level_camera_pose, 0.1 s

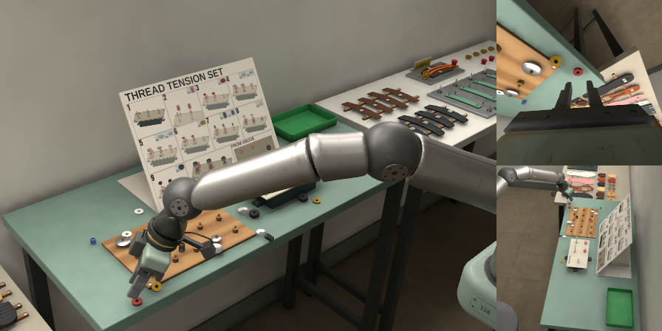R -185 789 879, -43 90 -3, 7 0 -100, 28. Base. Camera 1685, 2 50 86, 100 -4 0
R454697470457590497507500400028 B500500500

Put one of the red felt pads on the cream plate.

R454699470
